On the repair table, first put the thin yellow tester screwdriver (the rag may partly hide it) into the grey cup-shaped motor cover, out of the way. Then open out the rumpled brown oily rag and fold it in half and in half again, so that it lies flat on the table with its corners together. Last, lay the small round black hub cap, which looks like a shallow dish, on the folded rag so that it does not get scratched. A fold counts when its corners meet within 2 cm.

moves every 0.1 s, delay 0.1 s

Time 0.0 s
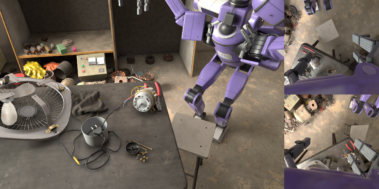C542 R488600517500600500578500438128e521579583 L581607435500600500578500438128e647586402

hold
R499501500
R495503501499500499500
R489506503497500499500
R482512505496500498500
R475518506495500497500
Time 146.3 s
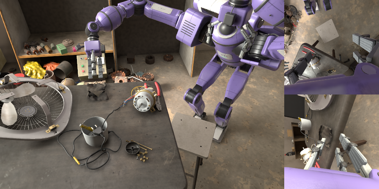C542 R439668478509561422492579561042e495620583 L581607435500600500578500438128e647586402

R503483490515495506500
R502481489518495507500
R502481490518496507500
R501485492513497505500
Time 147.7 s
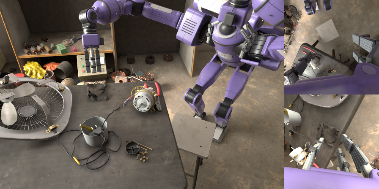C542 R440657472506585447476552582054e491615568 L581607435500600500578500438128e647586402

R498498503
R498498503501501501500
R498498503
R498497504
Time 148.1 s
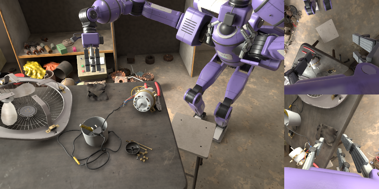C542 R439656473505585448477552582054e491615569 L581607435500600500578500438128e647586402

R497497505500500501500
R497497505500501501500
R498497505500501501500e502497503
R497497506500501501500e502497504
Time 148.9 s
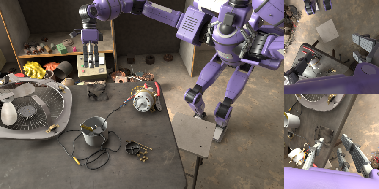C542 R437654478501586448478550583054e492614572 L581607435500600500578500438128e647586402

R497499507e501502505
R497499506499501500500e501502504
R497500505
R498501504500501500500
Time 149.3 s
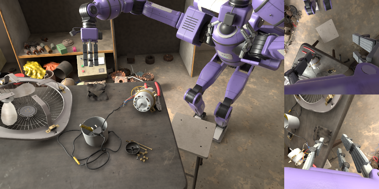C542 R435653481500585448478551583054e492615574 L581607435500600500578500438128e647586402

R498502503500501500500
R499503502500501499500e498504503
R499503501e498506503
R500502500e499501500
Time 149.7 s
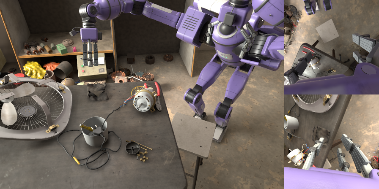C542 R435655482500585448480551583054e492616575 L581607435500600500578500438128e647586402

R500502499499500499500e500498500
R501503498e500497499
R502504497500500499500e500498498
R502503495500499499500e499497497
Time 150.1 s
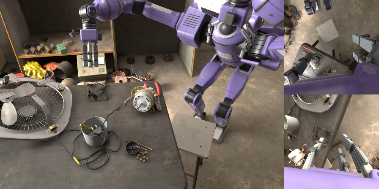C542 R435656482500585447481552583054e492616575 L581607435500600500578500438128e647586402

R502503494e499497496
R503502494500499499500e499497496
R503502494500499499500e500496496
R503502494e501495496
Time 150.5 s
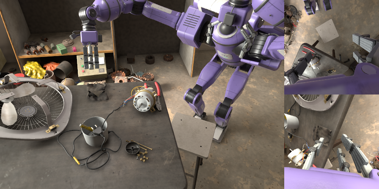C542 R436657479503585447480552583054e492615573 L581607435500600500578500438128e647586402

R504501493500499500500e501493495
R504501493500498500500e502491494
R504501493500498499500e487534499
R504500494e505479491
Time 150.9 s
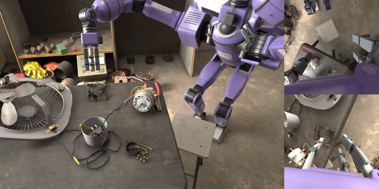C542 R438658476504585447479553582054e492612571 L581607435500600500578500438128e647586402

R505501493500499499500e484545499
R503497493500499500500e481556502
R503501494500498500500e477567503
R504501492e476571502
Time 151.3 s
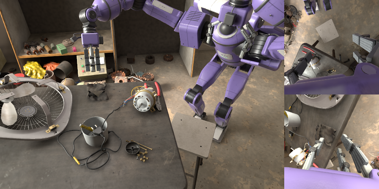C542 R439657475505585447479553582054e494606569 L581607435500600500578500438128e647586402

R505500489e475572501
R506499488500497500500e505481485
R507499488
R503498494
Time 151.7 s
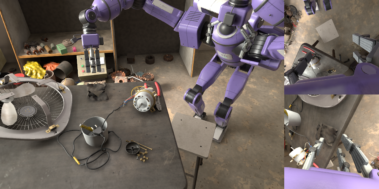C542 R440657472506585447476553582054e494604566 L581607436500600500578500438128e647586402

hold
hold
hold
hold
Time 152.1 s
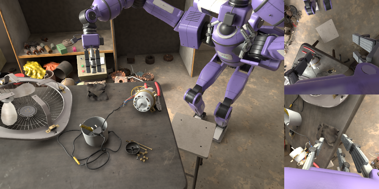C542 R440657472506585447477553582054e495602565 L581607435500600500578500438128e646586402

hold
R503502502499500499500
R505503505498501499500e496517516
R507504508497502498500e493533525
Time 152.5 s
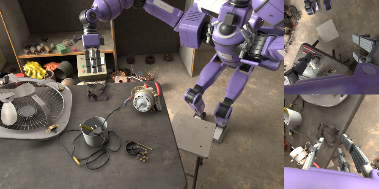C542 R441658472507584446477554581054e495602566 L581607435500600500578500438128e646586402

R509504508496502497500e490552527
R510505508496502497500e487578522
R511507507496503497500e490582513 Le501500500
R513508509495504496500e499562512
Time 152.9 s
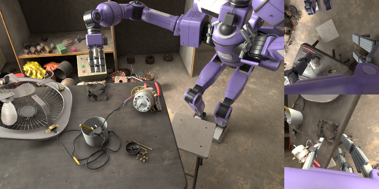C542 R445659476507581441482559579054e491625576 L581607435500600500578500438128e647586402

R512506509497503497500
R507503503501501499500
R502500494504498501500
R499499491506496502500
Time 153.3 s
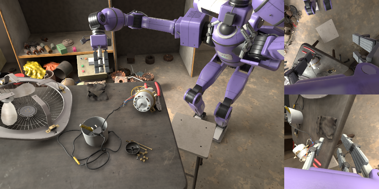C542 R449662478507579439486561578054e491642580 L581607435500600500578500438128e647586402

R497498491507496503500
R496497490506497503500e497468485
R494496493506498503500
R493497494506498503500
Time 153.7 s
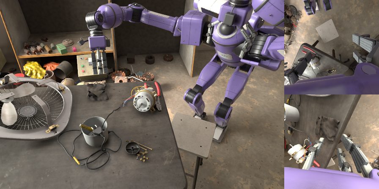C542 R447661474507585448479552583054e489628575 L581607435500600500578500438128e647586402

R494498492506497503500
R495498490506497503500
R497498491505497503500
R498498493503498502500
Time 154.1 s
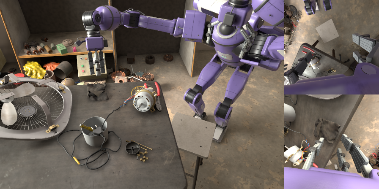C542 R445659470506590456474544586054e485633565 L581607435500600500578500438128e647586402

R499499497502499501500
R499500499
hold
hold
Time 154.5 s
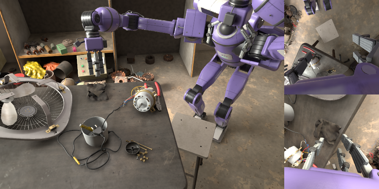C542 R444659469505591459472541587054e484635560 L581607435500600500578500438128e647586402

R500501496503499501500
R499501490507497501500
R498503481512494502500
R498504475516491504500
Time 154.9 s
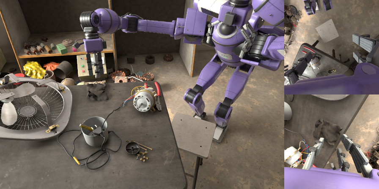C542 R444660466505594465469535588054e483637555 L581607435500600500578500438128e647586402

R498504471519490505500e498491435
R498503472519491504500e503481440
R499501479515494504500e505482455
R499501487509496503500e505490473
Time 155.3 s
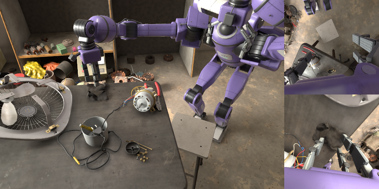C542 R443661455504600492455509589054e482634528 L581607435500600500578500438128e647586402

R499501494504498502500e502495486
hold
hold
hold
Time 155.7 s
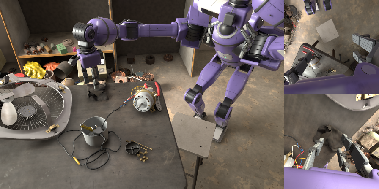C542 R443662452502600498453503588054e483631520 L581607435500600500578500438128e647586402

R500499501500500500500
hold
R500501500500500500494
R500504499499501500500
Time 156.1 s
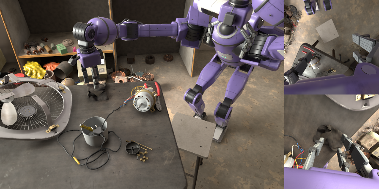C542 R443661452501600498453503588054e483631521 L581607435500600500578500438128e647586402

R501508499498503499500e499499509
R502513500497505499500e498501514
R502516500498506499504e498505510
R502518499500505499500e499506505
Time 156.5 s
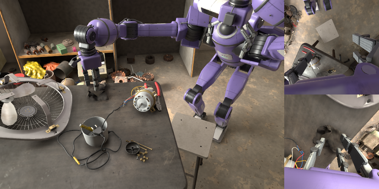C542 R443666452502600495458506590048e483631524 L581607435500600500578500438128e647586402

R502518498502504500500
R502515498504502502500
R502511499505500502500
R501508499504500502500
